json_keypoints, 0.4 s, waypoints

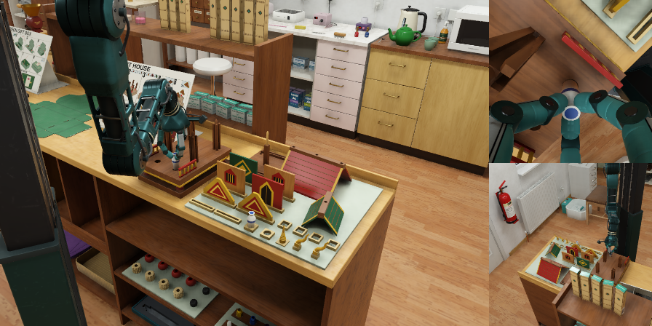R 291 301 980, -2 -2 -100, -76 -65 3, 9, tips 0 -12 152, 11 6 152, -11 7 152. Base. Camera 5 -866 1627, 36 79 -50, 91 -40 2
{"arm": {"points": [293.4, 303.0, 1099.8, 301.6, 310.1, 979.4, 279.8, 291.4, 980.2], "thumb": [0.0, -11.9, 152.1], "index": [11.2, 6.5, 152.5], "middle": [-11.4, 6.6, 152.5]}, "base": [0.0, 0.0, 0.000]}

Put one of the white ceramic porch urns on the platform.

{"arm": {"points": [293.0, 303.0, 1089.0, 298.0, 307.3, 968.8, 282.8, 294.2, 969.4], "thumb": [0.0, -2.9, 147.4], "index": [-1.1, -1.1, 144.9], "middle": [1.0, -1.1, 144.9]}}
